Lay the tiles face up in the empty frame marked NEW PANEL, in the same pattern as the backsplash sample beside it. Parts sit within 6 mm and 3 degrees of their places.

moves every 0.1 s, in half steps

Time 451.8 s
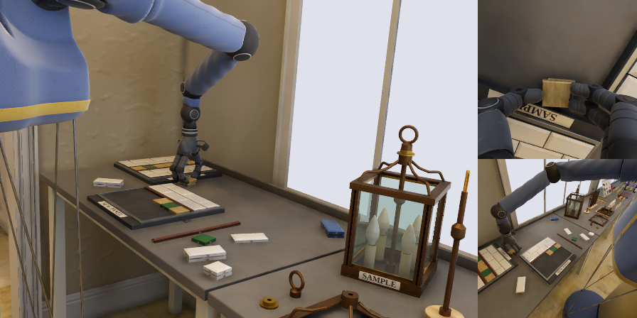C513 R460631738500600500446500416042t500465660i515530660m485530660e501494651

R496498499
R496496499
hold
Rt500504498
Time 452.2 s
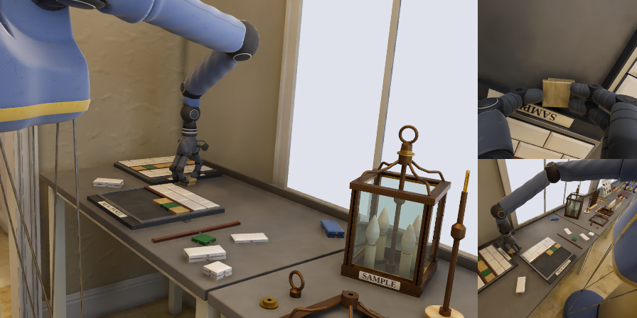C513 R460631738500600500446500416042t500465659i515530660m485530660e501494651

R498494499i500497499m500497499
hold
R498494499t500505498i500496499m500496499
R498490499e495492507
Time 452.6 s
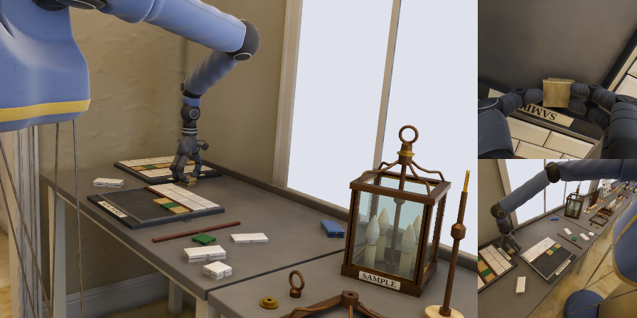C513 R460631738500600500446500416042t500465659i515530660m485530660e501494651

R496484499t500506498i500495499m500495499
R496476494
R494468487501504498500
R491464473503508499500t500507497i500494498m500494498
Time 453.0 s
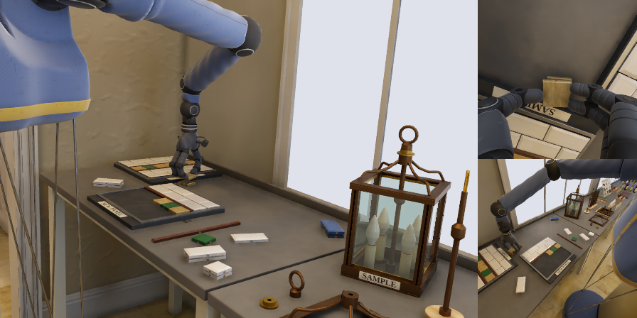C513 R460626737501600501445501416042t500465659i515530660m485530660e503490650

R484466457503510497500
R475472437503512497500
R470478424503512497500
R468486412503512497500
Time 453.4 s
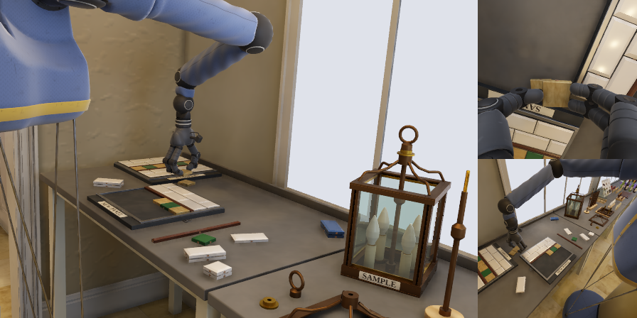C513 R455620724503600504438505421042t500465659i515530660m485529660e511488643

R464492404503512497500
R464496400503512497500e528506466
R464498400501512496500
R463498402501512498500
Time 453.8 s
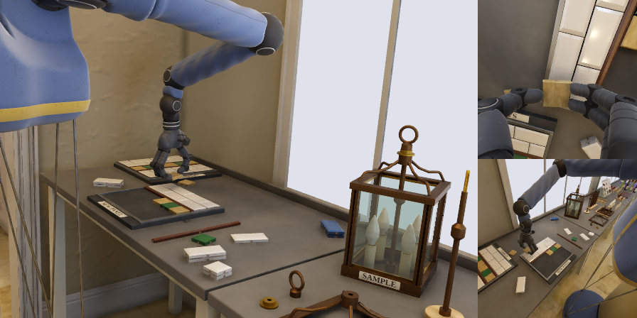C513 R448619703506600507431509428042t500465659i515530660m485530660e518489635

R463500404501512498500
R464504404501512496500
R467508410501512496500e508514486
R469512419501510496500
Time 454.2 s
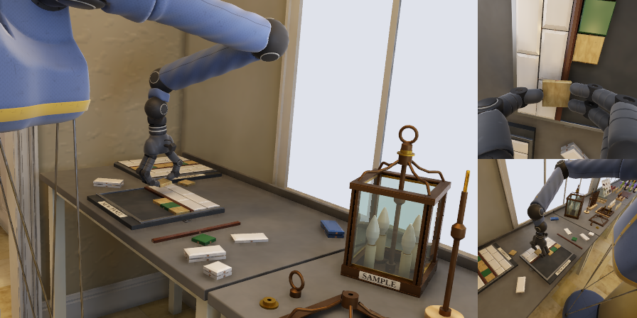C513 R441620683509599509425512435042t500465659i515530660m485530660e521493630

R474516434501510496500
R483518457501508496500
R490516477501506498500
R494508489
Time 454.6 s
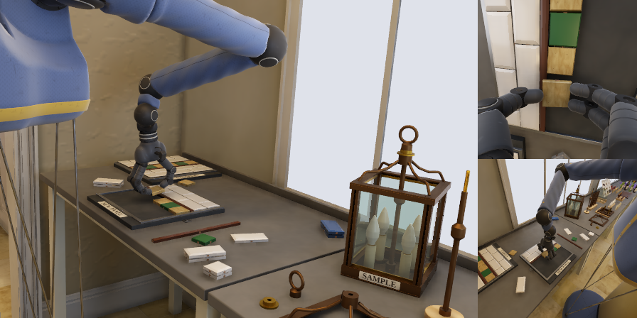C513 R437624673512599510422515440042t500465659i515530660m485530660e520497630

hold
hold
hold
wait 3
R496506499
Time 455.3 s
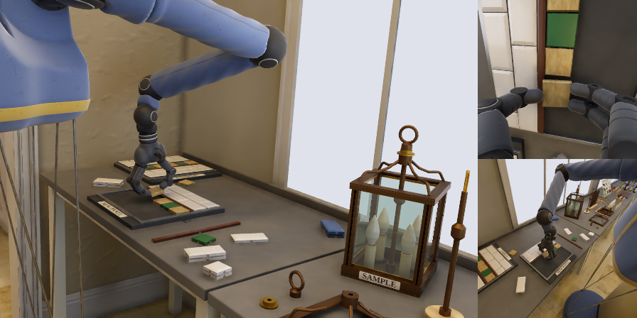C513 R437625672511599509422515440042t500465659i515530660m485530660e520497629

R497514497498500499500
R497514497
R496510499499502502500
R498506499
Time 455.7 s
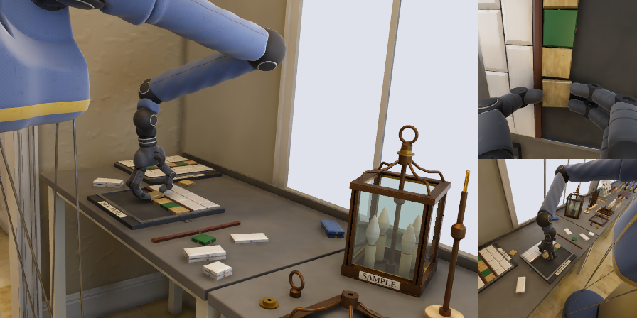C513 R437628672511599508421514440042t500465659i515530660m485530660e519500629

R498504499500500500500
R499500497
R499498497
R499498497
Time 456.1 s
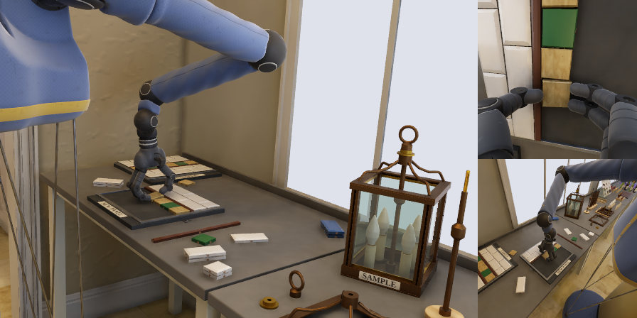C513 R437629671511599508421514440042t500465659i515530660m485530660e519500628

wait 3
Rt500504499i500497499m500497499
Rt500501500i500499500m500499500
R499496502t500499502i500502500m500502500
R505496504t500498503
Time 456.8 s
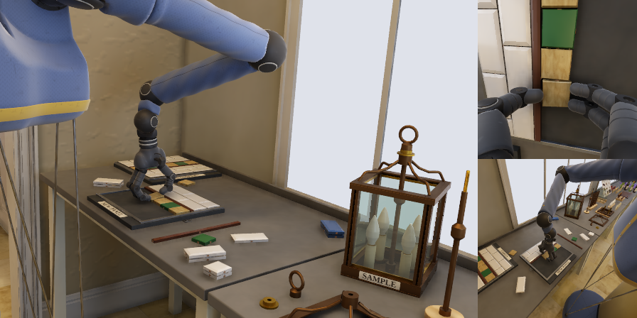C513 R437629671511599508421514440042t500465659i515530660m485530660e520500628

R507496505t500499501i500503500m500503500
R505498504t500501498i500504500m500504500
R501498503t500502497i500503500m500503500
R499496502
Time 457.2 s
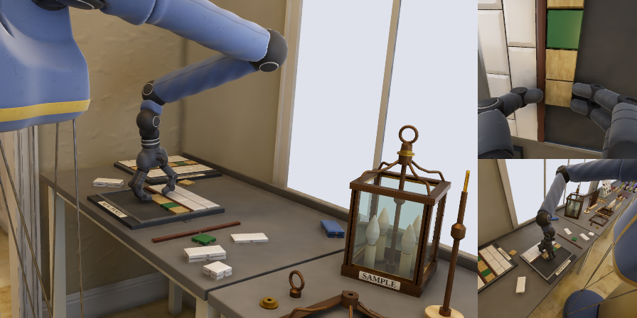C513 R439629672511599508421514440046t500465659i515534661m485534661e520500628

R497492501
R496486499t500499500
R498480495
R499476491500498500500
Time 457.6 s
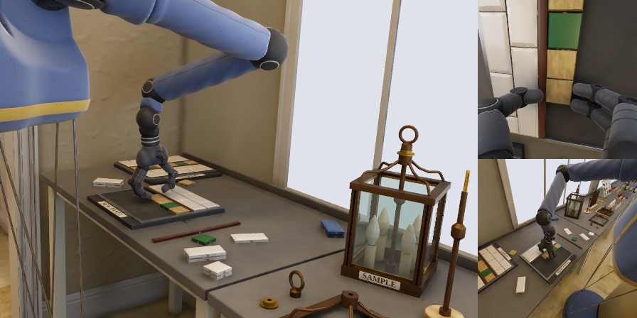C513 R439626672511599508421514440047t500465658i515534661m485534661e521499628

R507476483499496502500
R516476470497494501500
R525478452497492501500e537478454
R534482436497492503500e547478435
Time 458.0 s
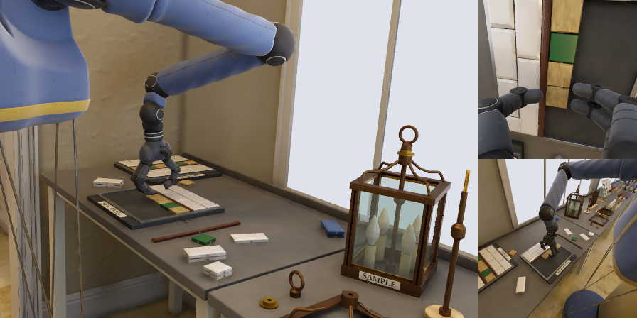C513 R442622666510599508424512436047t500465658i515534661m485534661e526495622

R543486424497492503500e555484414
R548492416497492503500e554490401
R548496411497492503500e553492392
R548498411497492503500e551490387
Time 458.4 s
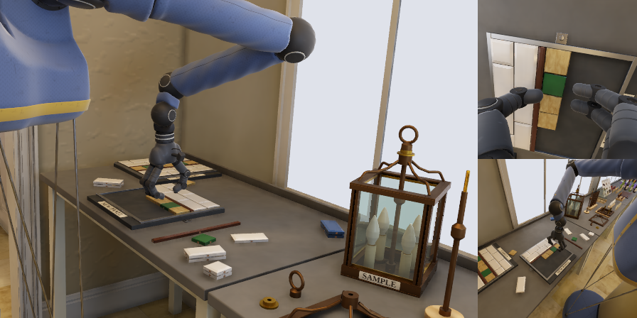C513 R453620648507600506428509432047t500465658i515534661m485534661e537492602

R549498412497492503500e547488379
R549498412497492503500e541488374
R548498411497492503500e536486370
R548498411497492503500
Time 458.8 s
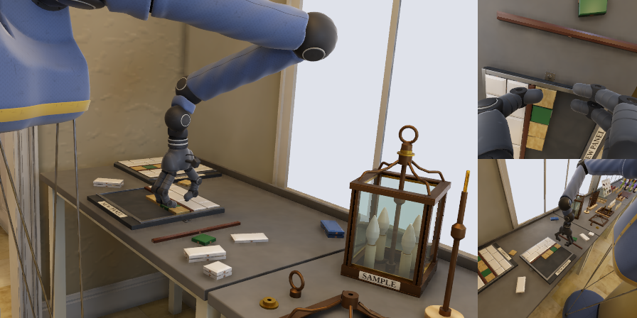C513 R464620628504600505432506427047t500465658i515534661m485534661e546489576

R549498412497492501500
R548498411497492501500
R549500414497492503500e507478361
R548504416497492503500
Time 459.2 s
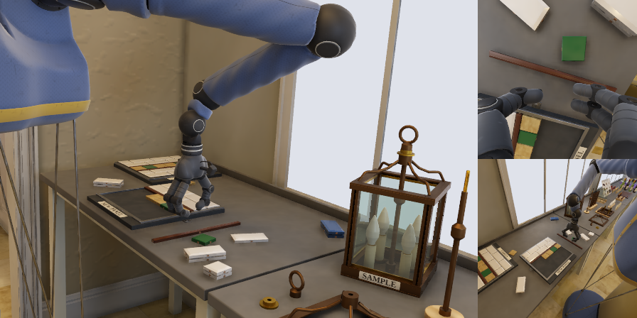C513 R475620609502600503437504423047t500465658i515534661m485534661e549485547

R543512424497492501500
R534520434497492501500
R525522452497494501500
R516520470497496501500
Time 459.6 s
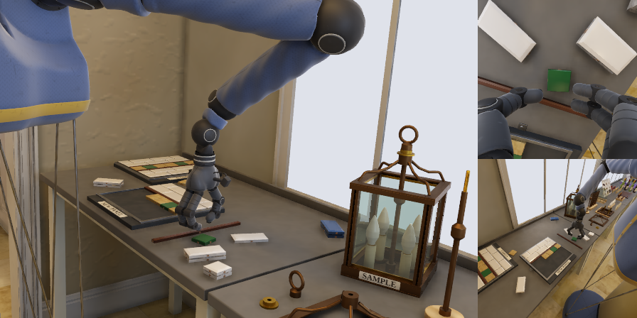C513 R483625594501600501441501419047t500465658i515534661m485534661e548484525

R508514486
R500506494
hold
hold
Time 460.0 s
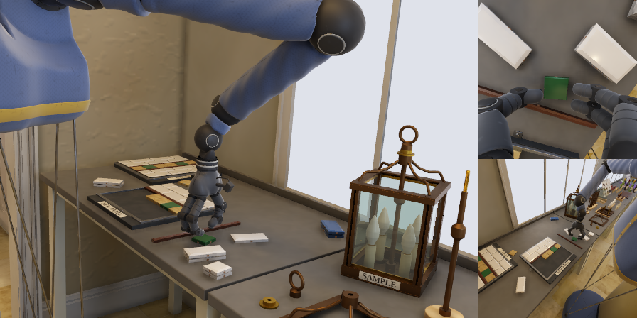C513 R485627592500600500442501419047t500465658i515534661m485534661e547484523

hold
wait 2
R497498501500498500500
hold
hold
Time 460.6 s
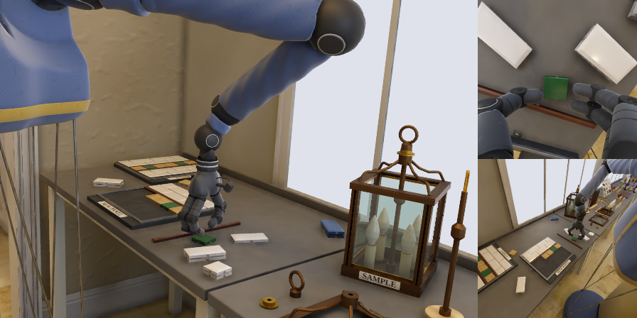C513 R485627592500600500442501418047t500465658i515534661m485534661e547484523

hold
R497508501500502500500t500496505i500503505m500503505
R499518504
R499520504500502500500e501504509
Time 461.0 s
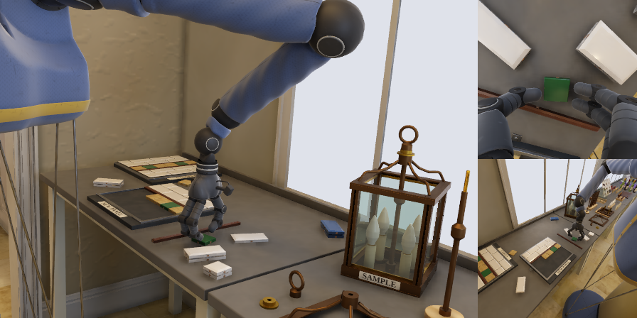C513 R485630593500600500442500419054t500461663i515537665m485537665e548485524

R499516504i500501501m500501501
R497510501
R496506499
R498502499
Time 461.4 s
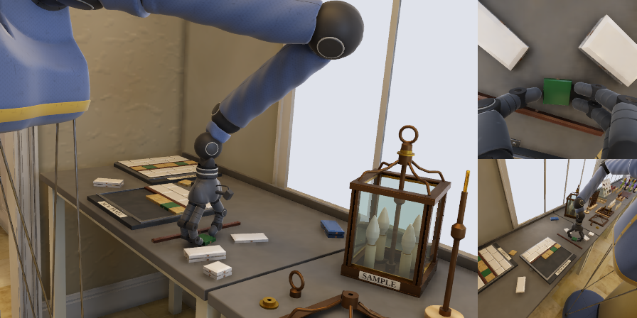C513 R485633593500600500441500419054t500461663i515538665m485538665e548486526

hold
hold
hold
R498502499500502500500t500505496i500495495m500495495
R499506497
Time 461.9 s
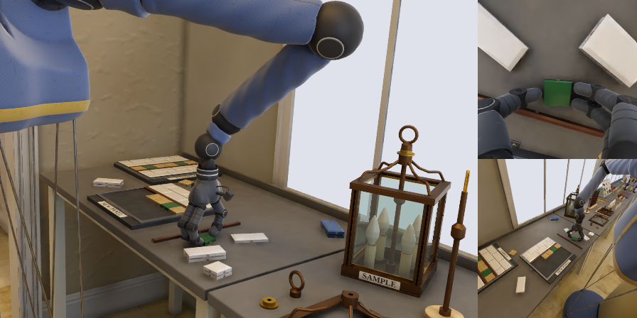C513 R485633593500600500441500420049t500464661i515535663m485535663e548486526

Rt500504496
Rt500501498i500497498m500497498
Ri500494499m500494499
Rt500501500
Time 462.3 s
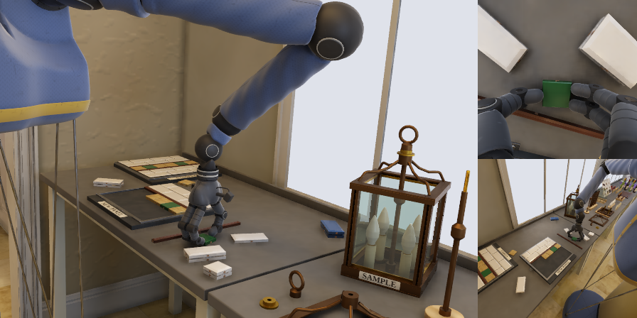C513 R485634593500600500441500420043t500465658i515530660m485530660e548487526

Rt500498502i500495500m500495500
Rt500501501i500500499m500500499
Rt500503500i500500499m500500499
hold
Rt500504498i500498500m500498500
R496496499
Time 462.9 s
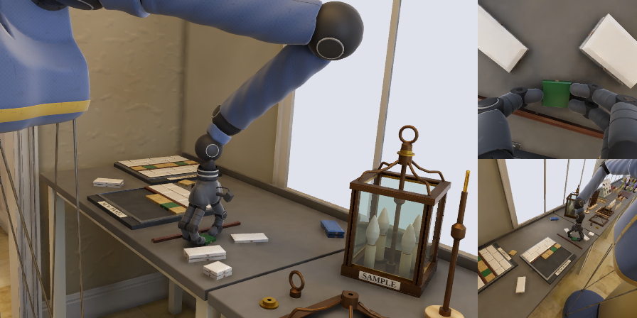C513 R485634593500600500441500420042t500465659i515530660m485530660e548487526

Ri500497500m500497500
R497496501t500504498i500496499m500496499
R497494501t500505498
Rt500505497
